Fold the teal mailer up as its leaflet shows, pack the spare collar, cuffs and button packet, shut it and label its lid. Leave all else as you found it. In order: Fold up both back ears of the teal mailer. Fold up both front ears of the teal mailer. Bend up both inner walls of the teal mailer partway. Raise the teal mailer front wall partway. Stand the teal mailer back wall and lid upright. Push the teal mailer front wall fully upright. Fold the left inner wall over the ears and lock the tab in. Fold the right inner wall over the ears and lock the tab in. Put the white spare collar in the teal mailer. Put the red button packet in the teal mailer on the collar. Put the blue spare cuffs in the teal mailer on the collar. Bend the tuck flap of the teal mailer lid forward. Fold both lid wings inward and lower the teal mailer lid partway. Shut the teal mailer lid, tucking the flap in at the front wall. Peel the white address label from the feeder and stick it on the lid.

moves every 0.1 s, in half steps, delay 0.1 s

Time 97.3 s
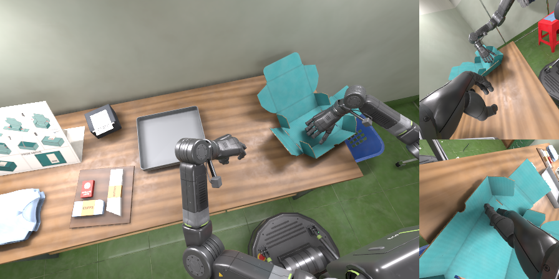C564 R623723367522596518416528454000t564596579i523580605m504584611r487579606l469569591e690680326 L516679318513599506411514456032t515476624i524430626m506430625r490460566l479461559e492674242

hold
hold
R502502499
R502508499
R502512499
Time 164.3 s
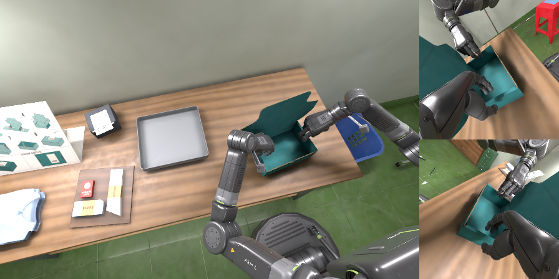C564 R601705352498600500404498471033t515524624i523571625m506573625r490540562l478540556e686683326 L547704331500600500410500457035t515478625i523428625m506428625r490460566l479461559e505685256

R530428497498516501500t500489500m500508500l500500502 L476432474504482495500
R547428494498526505500m500504500r500500502 L465434462505474493500m500495500
R561430493499532510500m500501500r500500502l501500501e570476486 L459436456505470493500
R566432495499534510500i500501500r500500502l501500501 L457436456504468491500
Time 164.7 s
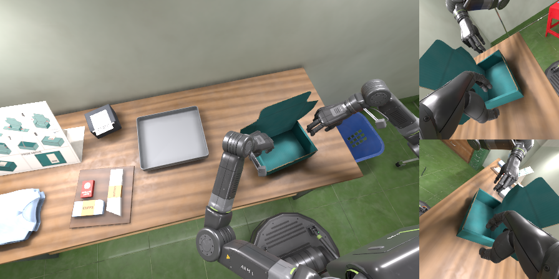C564 R609691352495600500401495486051t515514624i523580625m506580625r490540564l478540558e695679325 L541691325504600503418505444051t515487625i523420625m506420625r490460566l479461559e499682249

R553446496498526508500r500500502 L467450466503476494500
R529472498 L483474482
Rr500500501l500499501
R498500501500500500500 L498500501500500500500
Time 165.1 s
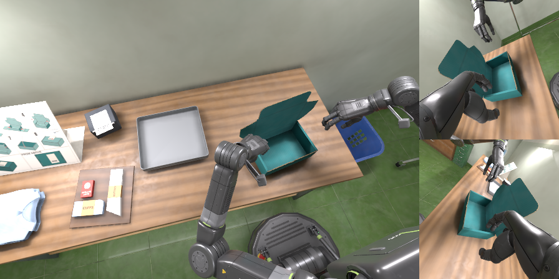C564 R616684351491600500400491498052t515514624i523580625m506581626r490540566l479539559e703676323 L536684321507600505424508435052t515487625i523420625m506420625r490460566l479461559e495680243

L500500500
R501498497
B500504500
B500510501
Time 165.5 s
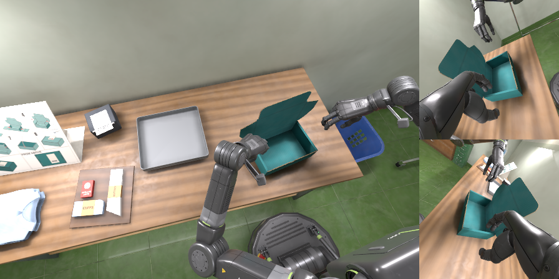C564 R616684351491600500400491498052t515514624i523580625m506581626r490540566l479539560e702676323 L536684321507600505424508435052t515487625i523420625m506420625r490460566l479461559e495680243

B501518502
B501526503
B501533504
B501540505
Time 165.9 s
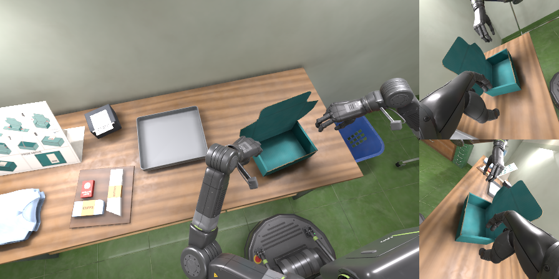C564 R606684348491600499400491497052t515514624i523580625m506581626r490540566l479539560e692676320 L526684317506600505425508435052t515487625i523420625m506420625r490460566l479461559e486680239

B501546505
B501551505
B501556506
B501561507
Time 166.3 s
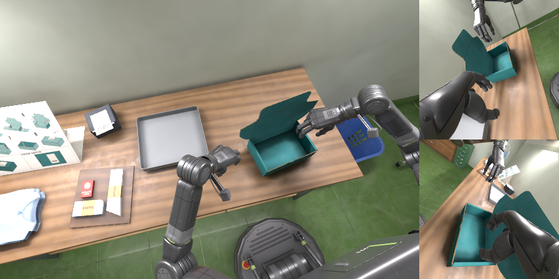C564 R584684341491600499400491496052t515514624i523580625m506581626r490540566l479539560e671676314 L505684309506600505426508433052t515487625i523420625m506420625r490460566l479461559e466680230

B501565508
R498498497 B502569508
B502570508
B502572508
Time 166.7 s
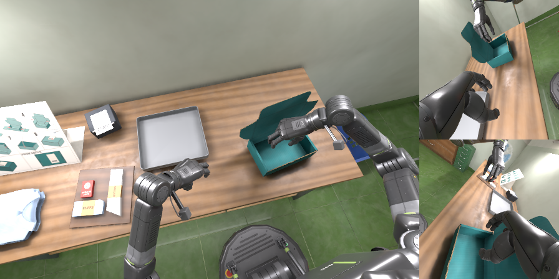C564 R559684332491600499401491494052t515514624i523580625m506581626r490540566l479539560e651676308 L481684298506600506427508432052t515487625i523420625m506420625r490460566l479461559e447680220

B501573508
B501573508
B501572508
B502570508
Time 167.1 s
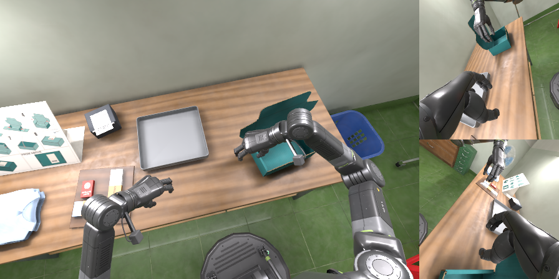C564 R524684318491600499401491491052t515514624i523580625m506581626r490540566l479539560e613676296 L447684283506600506429509430052t515487625i523420625m506420625r490460566l479461559e412680202

B502568508
B502564507
B501560507
B501555506
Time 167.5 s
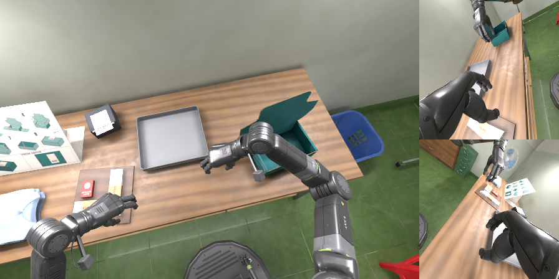C564 R497684307492600499401492489052t515514624i523580625m506581626r490540566l479539560e586676287 L420685270506600506431509429052t515487625i523420625m506420625r490460566l479461559e387680189

B501550506
B501545505
B501538504
B501531503
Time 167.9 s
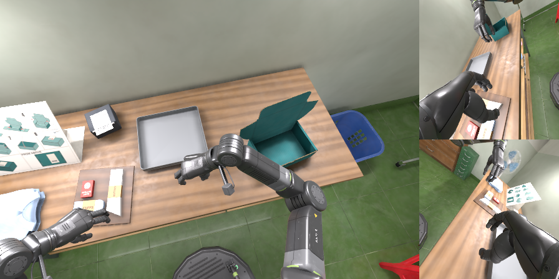C564 R478684299492600499401492488052t515514624i523580625m506581626r490540566l479539560e568676280 L402684260506600506432509428052t515487625i523420625m506420625r490460566l479461559e370680179

B501524503
B500517502
B500509501
hold
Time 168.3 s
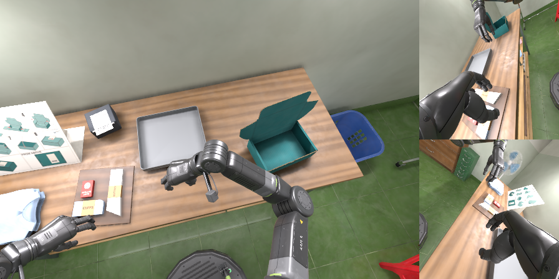C564 R470684296492600499401492487052t515514624i523580625m506581626r490540566l479539560e560676277 L394684257506600506432509427052t515487625i523420625m506420625r490460566l479461559e363680175

hold
hold
hold
hold
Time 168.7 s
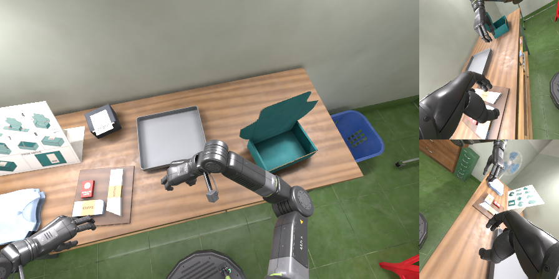C564 R471684296491600499401491487052t515514624i523580625m506581626r490540566l479539560e560676277 L395684257506600506432508427052t515487625i523420625m506420625r490460566l479461559e363680175

R474500499501500502500t500497500i500503500m500502500 L495496496503484501500t500502500i500498500m500498500
R450504501499500503500t500492500i500508500m500508500 L493496495505468502500t500507500i500492500m500492500
R434506501500500504500t500486500i500514500m500513500 L492494493507460501500t500509500i500491500m500491500
R436504501500502504500t500487500i500513500m500513500 L491496492509460500500
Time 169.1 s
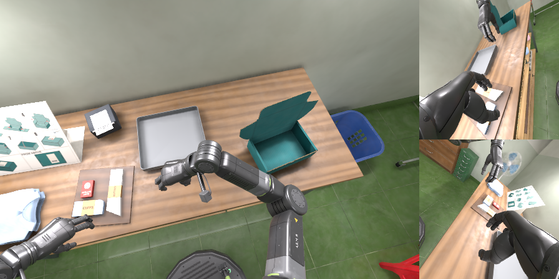C564 R462685296490599498401490487066t515506624i523588626m506588626r490540566l479539560e553677279 L393684257504599510445510417063t515492625i523414625m506414625r490460566l479461559e362681170

R436504501500502504500 L492494493509458500500
R436504501500500504500 L492494493508458502500
R436506501500500504500 L493494495508460502500
R436504501500500504500 L493496495507460501500
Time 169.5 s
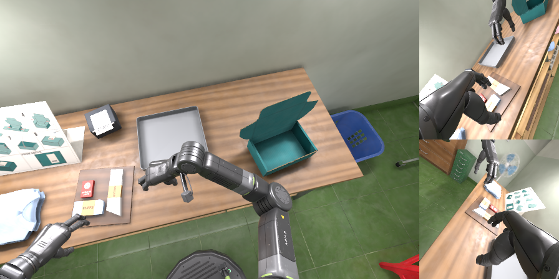C564 R449686297487599498402487488083t515498624i523596625m506596626r490540566l479539560e543679281 L391683256500599516471515406070t515496625i523411625m506411625r490460566l479461559e362681165

R436504501500502504500 L493496495507458501500
R436504501500500504500 L493494495507458501500
R436504501500500504500 L493494495508458502500
R436504501500500504500 L493494495508460502500
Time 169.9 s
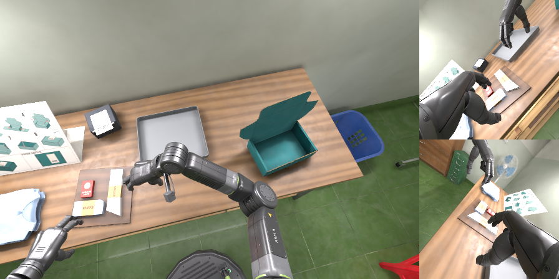C564 R436688297485599498402485488083t515498624i523596625m506596626r490540566l479539560e532679281 L389683255494598520499520402070t515496625i523411625m506411625r490460566l479461559e362683163

R436504501500502504500 L493496495505460502500
R436504501500502504500 L493496495505460502500
R437504503501502506500 L493494495507460501500
R439506502501500506500 L495494496508460502500
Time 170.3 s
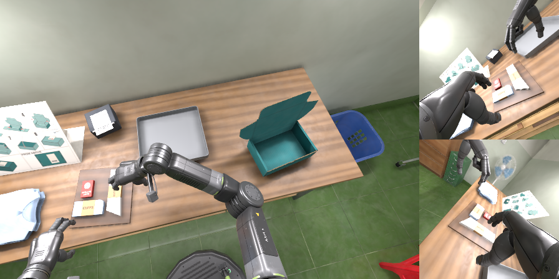C564 R423689298482598498402482489083t515498624i523596625m506596626r490540566l479539560e521678281 L387682254488597522525525406070t515496625i523411625m506411625r490460566l479461559e364685166

R438504500 L495494496508458502500
R438504500500500504500 L494496497505458502500
R436504501500500504500 L494494497507460501500
R439508502500502504500 L494494497507460501500
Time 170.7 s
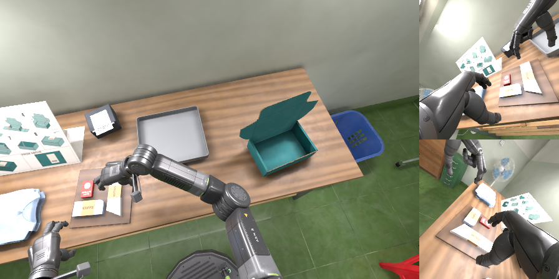C564 R410691298480598497403479489083t515498624i523596625m506596626r490540566l479539560e510677279 L385681254481595523551529419070t515496625i523411625m506411625r490460566l479461559e367688172

R441510501 L494494497506460503500
R445518501 L494494497505460502500e512498541
R462522501500500500500 L497494499505466502500e475450525
R478524501501500497500 L500494500505474502500e436384513
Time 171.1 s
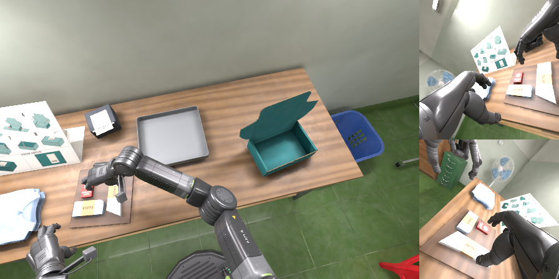C564 R399694298479598497403479489083t515498624i523596625m506596626r490540566l479539560e501675276 L383681254474594521570533436070t515496625i523411625m506411625r490460566l479461559e368686179

R488526500502500495500 L496496497504476503500e426344507
R490532499501500493500 L495498496503474501500e441336513
R495534498501500493500 L495498496503472498500e466344521
R500538500502500492500 L495496496503472498500e489360529
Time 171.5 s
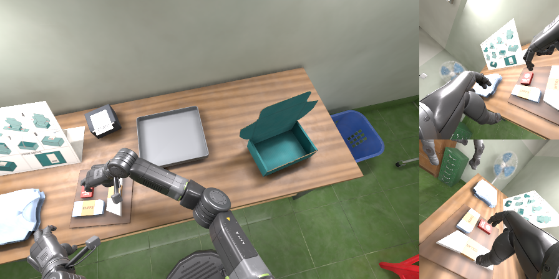C564 R396701298483599498402483489083t515498624i523596625m506596626r490540566l479539560e497675275 L382681253469593519579536450070t515496625i523411625m506411625r490460566l479461559e356655182

R504528500 L495496496504478500500e498404522
R503512498501500497500
hold
hold
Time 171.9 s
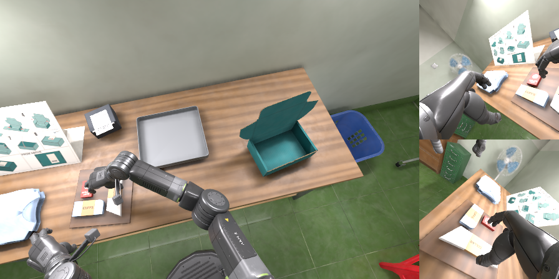C564 R397705298486599498402486489083t515498624i523596625m506596626r490540566l479539560e496675274 L381680253468593518584537459070t515496625i523411625m506411625r490460566l479461559e356643185

hold
L503496501
hold
R505496502
R507496501
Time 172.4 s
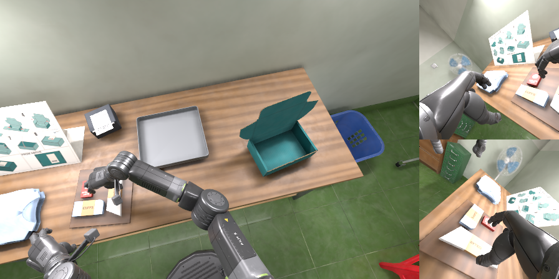C564 R397705298486599498402486489083t515498624i523596625m506596626r490540566l479539560e496675274 L381680253468593518584537459070t515496625i523411625m506411625r490460566l479461559e356643185

hold
hold
hold
R500528500501500490500
